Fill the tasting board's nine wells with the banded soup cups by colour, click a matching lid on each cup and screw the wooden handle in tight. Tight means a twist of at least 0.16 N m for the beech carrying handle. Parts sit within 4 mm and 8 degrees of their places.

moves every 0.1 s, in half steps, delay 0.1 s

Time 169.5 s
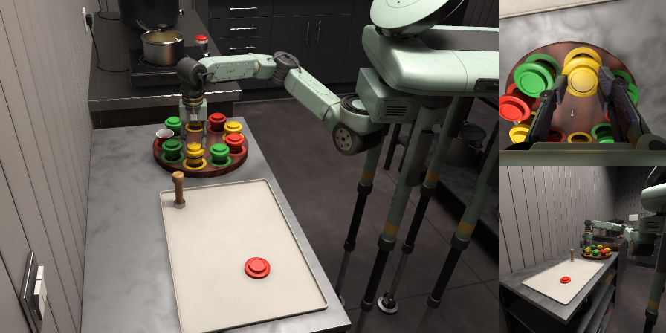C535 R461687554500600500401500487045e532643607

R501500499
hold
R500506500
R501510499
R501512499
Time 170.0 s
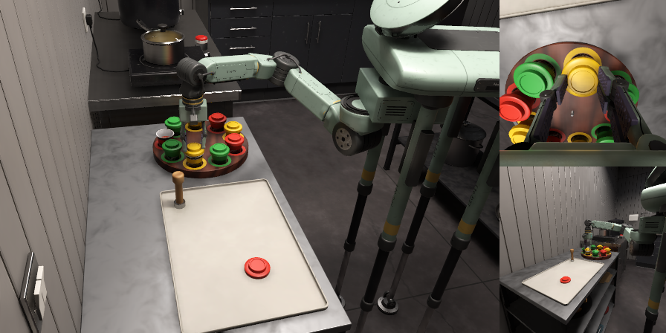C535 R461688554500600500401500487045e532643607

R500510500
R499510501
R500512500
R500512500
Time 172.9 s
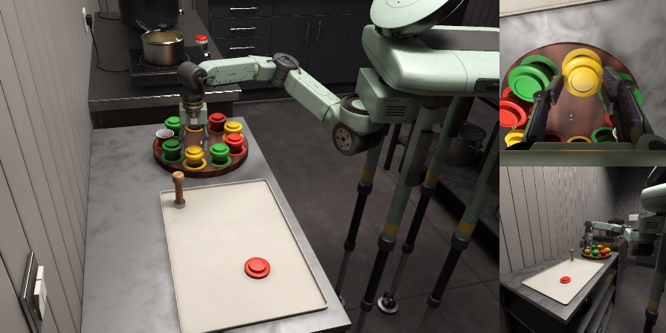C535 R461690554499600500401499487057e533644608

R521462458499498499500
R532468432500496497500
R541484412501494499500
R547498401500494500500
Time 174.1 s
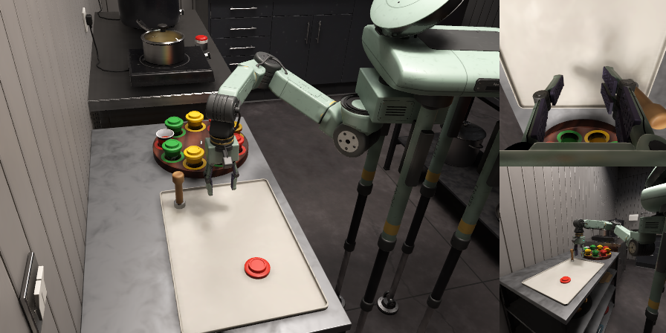C535 R488689499500600500403500474057e516636586

R548518400499494499500
R547518401497494500500
R547518401497492500500
R548518400499492499500
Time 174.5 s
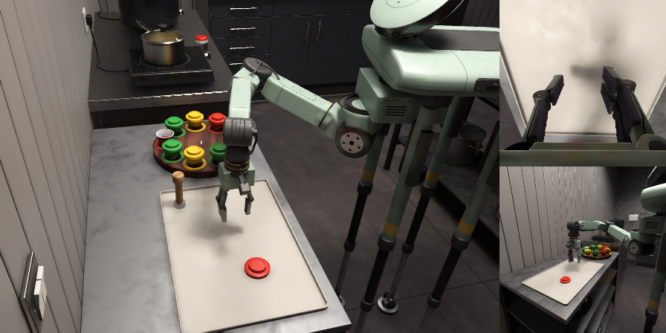C535 R498693477500600500405500470057e507635569

R548520400500494500500
R545522405499494501500
R544522409497492500500
R535522429
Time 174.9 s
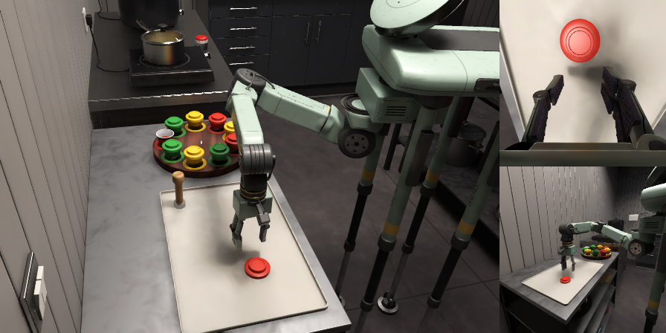C535 R509698455500600500406500465057e502635547

R520522457500496500500
R511516479
hold
R500500500
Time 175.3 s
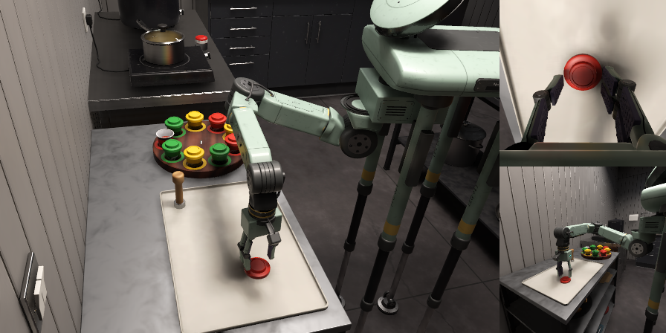C535 R513702446500600501407500462057e501637535

hold
hold
R499510501
R499520501
R500524500
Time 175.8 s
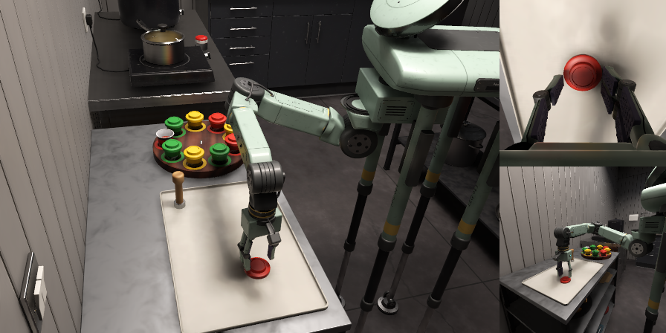C535 R513702446500600500407500462057e501637536

R500522500499498501500
R500514500
R500504500500500500500
R500500500
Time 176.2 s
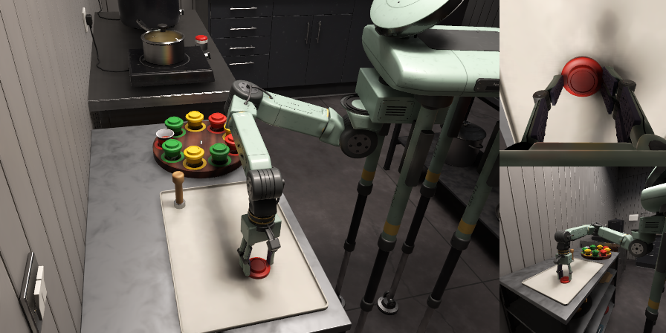C535 R513707446500600500408500461057e500639536

R500500500500500500482
hold
hold
hold
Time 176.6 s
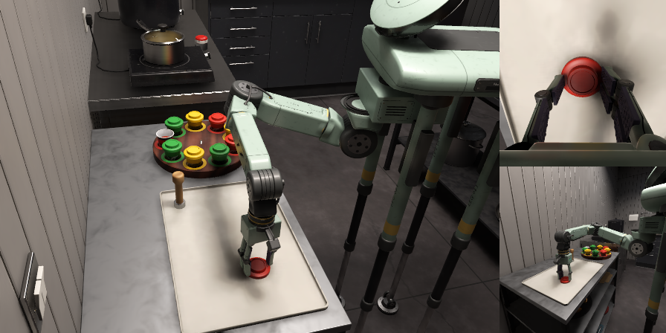C535 R513707446500600500408500462051e500639536

hold
hold
R500498500
R500486500
R499470501
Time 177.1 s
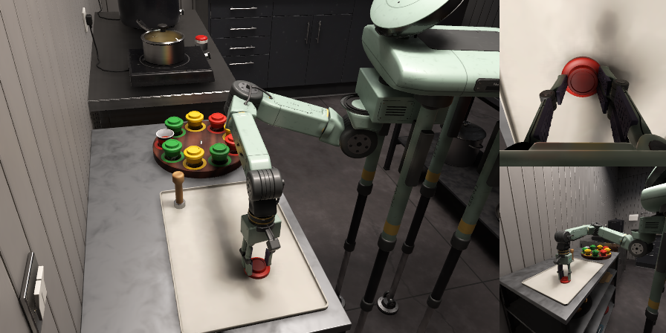C535 R513707446500600500408500462045e500639536

R496442507500498500500
R491418517
R482412531500496500500
R472416546500492500500
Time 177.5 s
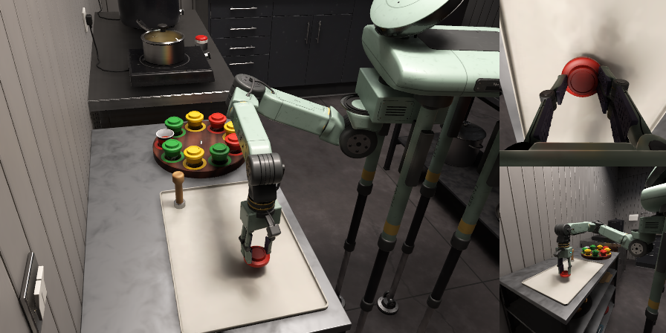C535 R512695448500600500408500461045e502634538

R464430561501492499500
R455442575501492499500
R451464585501492499500
R446482589501492501500
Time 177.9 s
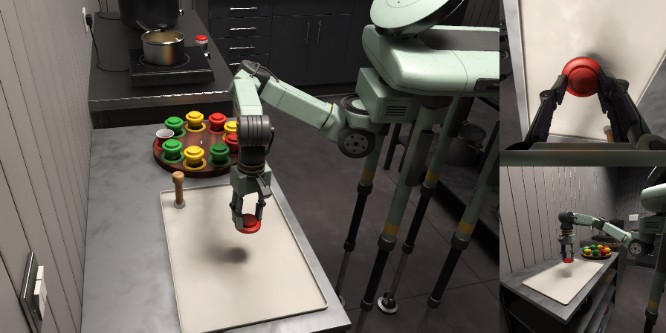C535 R504679461500600499410500455045e505629551

R443492594501492501500
R443496594501492499500
R445496593501494499500
R443498594501494501500
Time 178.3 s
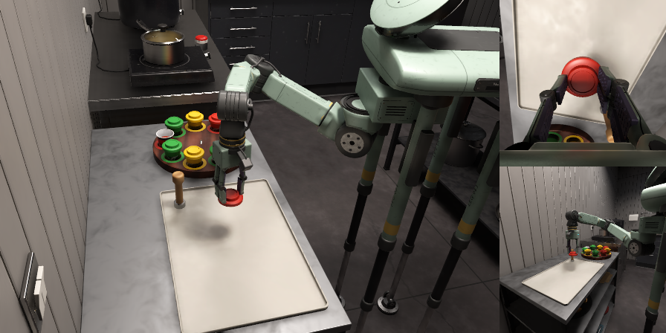C535 R492676481500600499413500450045e508632569

R443496592501492501500
R443496592501492501500
R445498593501492499500
R445498593501492499500e535490546
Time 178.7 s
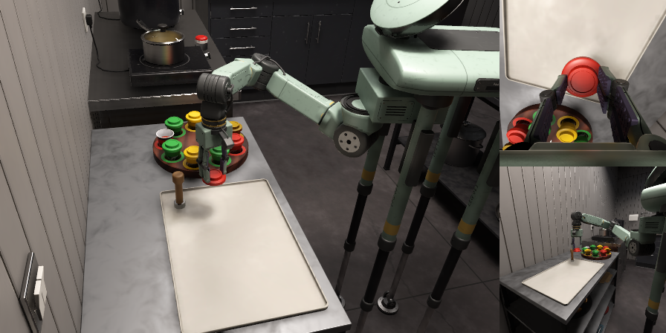C535 R480675502500600499416499445045e514636583

R443498594501494501500e537484542
R445496593501494501500
R445496593501492501500
R445496593501492501500
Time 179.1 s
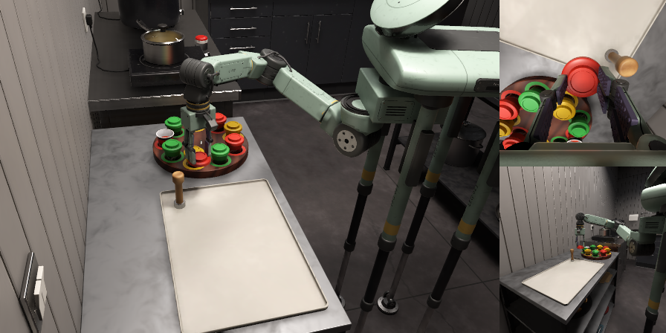C535 R468674523500600499419500441045e520636593

R443496594501492501500
R445498590500492500500e515492513
R443498592501494501500e515480508
R445496593501494501500e508488503
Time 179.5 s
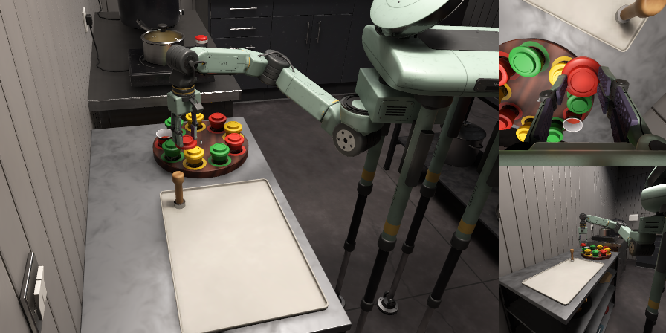C535 R455674544501600499423500436045e524637597

R446498592501492501500
R442504593501492501500
R443516592501492501500
R448528585501492501500
